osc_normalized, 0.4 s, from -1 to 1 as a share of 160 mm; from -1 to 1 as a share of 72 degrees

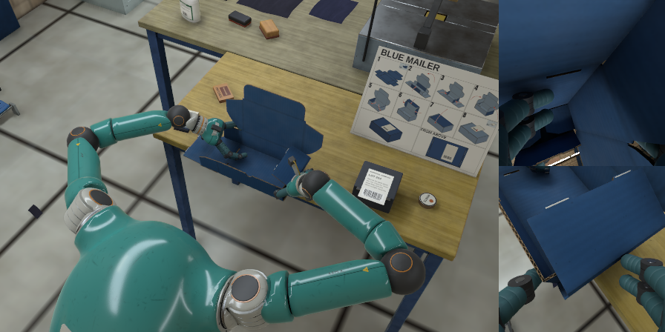R 523 -119 864, 42 47 -78, 85 -50 15, 78, tips 0 -48 146, 12 47 146, -12 46 147. L 613 101 837, 40 -77 -49, 90 24 36, 58, tips 0 38 145, 12 -36 146, -12 -37 147. Base. Camera -269 -467 1976, 55 34 -77, 52 -86 -1

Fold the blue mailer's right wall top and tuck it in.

[0.035, 0.065, 0.018, 0.116, -0.126, 0.250, -0.20, 0.000, 0.006, -0.001, 0.000, -0.005, 0.006, 0.000, 0.000, 0.000, 0.000, 0.000, 0.000, 0.000, 0.000, 0.000, 0.04, 0.000, -0.006, -0.001, 0.000, -0.007, 0.001, 0.000, 0.000, 0.000, 0.000, 0.000, 0.000]
